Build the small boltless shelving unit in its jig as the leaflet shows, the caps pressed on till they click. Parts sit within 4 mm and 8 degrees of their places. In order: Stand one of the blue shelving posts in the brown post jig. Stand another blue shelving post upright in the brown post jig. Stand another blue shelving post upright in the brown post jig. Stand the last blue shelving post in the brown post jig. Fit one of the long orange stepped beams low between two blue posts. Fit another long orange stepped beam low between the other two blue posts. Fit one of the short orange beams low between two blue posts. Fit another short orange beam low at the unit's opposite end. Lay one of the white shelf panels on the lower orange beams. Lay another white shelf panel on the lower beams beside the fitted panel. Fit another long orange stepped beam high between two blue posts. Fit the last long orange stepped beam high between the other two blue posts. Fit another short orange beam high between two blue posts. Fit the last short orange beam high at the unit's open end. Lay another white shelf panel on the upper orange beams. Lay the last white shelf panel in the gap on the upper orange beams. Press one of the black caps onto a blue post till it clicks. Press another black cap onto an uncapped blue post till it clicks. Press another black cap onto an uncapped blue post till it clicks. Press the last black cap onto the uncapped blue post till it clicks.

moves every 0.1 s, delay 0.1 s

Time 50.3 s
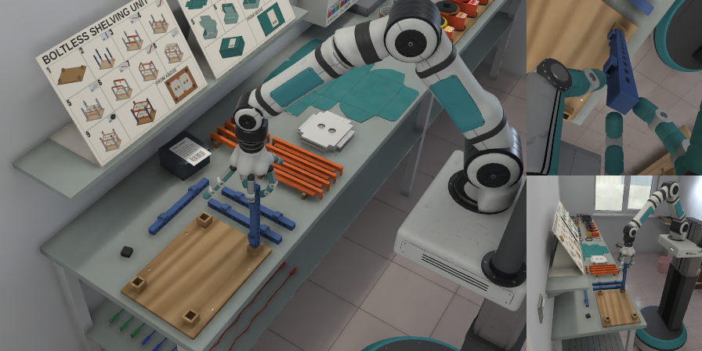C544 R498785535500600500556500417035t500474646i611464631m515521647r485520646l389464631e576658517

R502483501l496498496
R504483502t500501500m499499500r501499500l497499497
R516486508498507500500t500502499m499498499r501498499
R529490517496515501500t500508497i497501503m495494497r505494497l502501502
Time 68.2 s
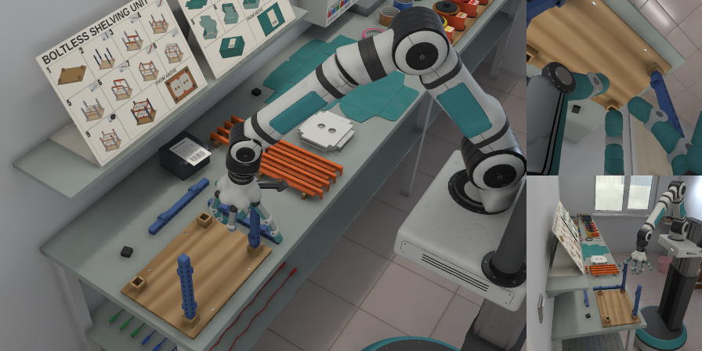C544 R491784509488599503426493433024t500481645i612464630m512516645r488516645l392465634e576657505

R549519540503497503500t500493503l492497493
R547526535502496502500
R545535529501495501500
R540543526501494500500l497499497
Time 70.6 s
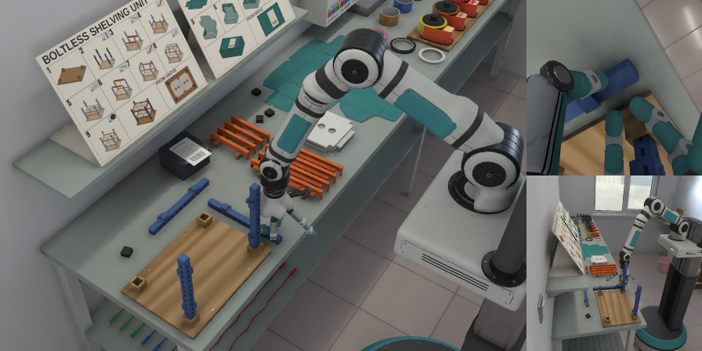C544 R513839549500600500442500419031t500476647i612464629m513519646r486518646l389464631e556686533

R500515500
R500516500500500499500
R501513500
R501509500
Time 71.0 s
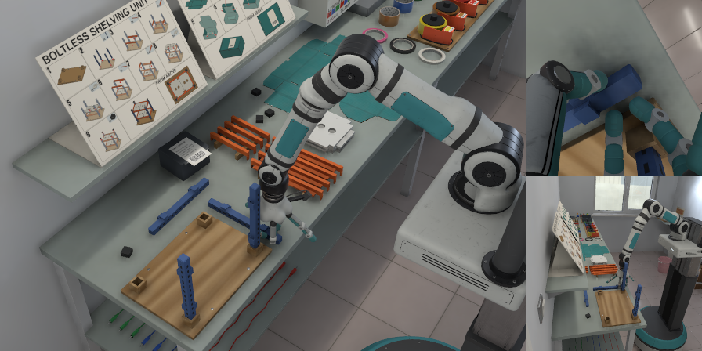C544 R512845549501600500442500419031t500476647i612464629m513519646r486518646l389464631e553691534

R502505500
R501501500
hold
Rt500502500m499499500r501499500
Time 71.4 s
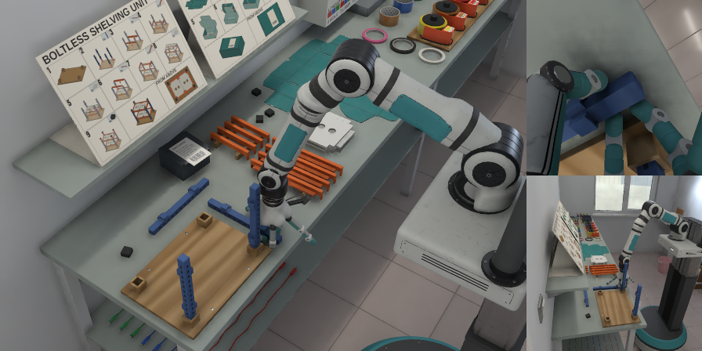C544 R512848549501600500442500419031t500476647i612464629m513519646r486518646l389464631e553693534

Rt500505500m498496500r503497500
hold
Rt500505500m497496500r503496500
Rt500505500m497496500r503496500
Rt500501500m497496500r503496500
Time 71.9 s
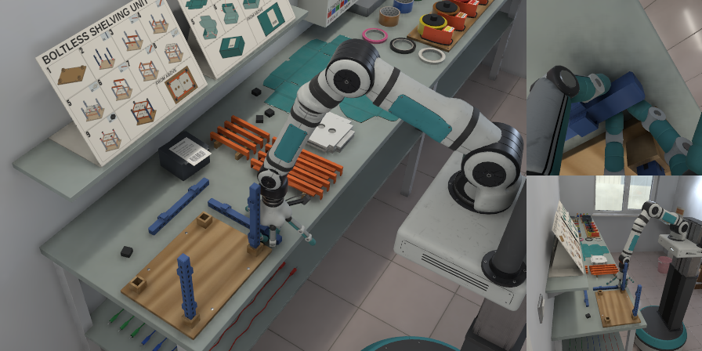C544 R512847549501600500442500419022t500481647i612464629m511516647r489515647l389464631e553693534

Rt500502499m499498499r501498499
Rt500506496i499500502m498496497r502496497l501500501
Rt500507496i496501503l504502504
Rt500508497i494502505m497495498r502496498l506502505
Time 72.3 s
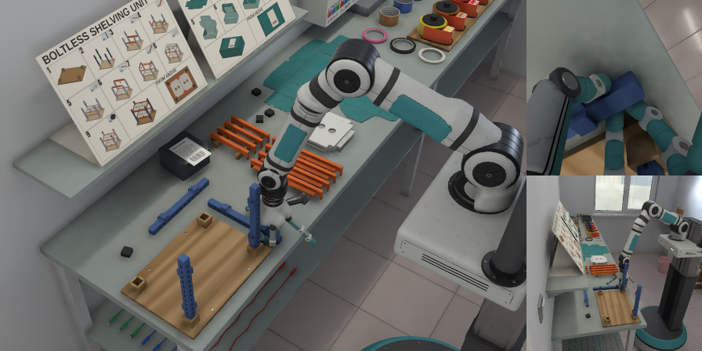C544 R512848549501600500442500419019t500482647i612463629m510514647r490514647l390464631e553693534

Rt500507497i494502505r502495498l506502505
Ri494502505m498495498l505502504
Ri494502504l505502503
R501495501i494502504l504501503
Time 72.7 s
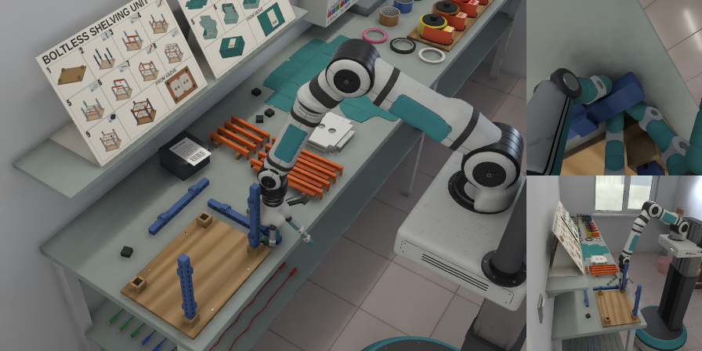C544 R512847549501600500442500419019t500483647i606465634m510515647r490515647l395466636e553693534

R501490501i494502504l504501503
R501483501l505501503
R500478501i496501503l502501501
R498472502i496501503
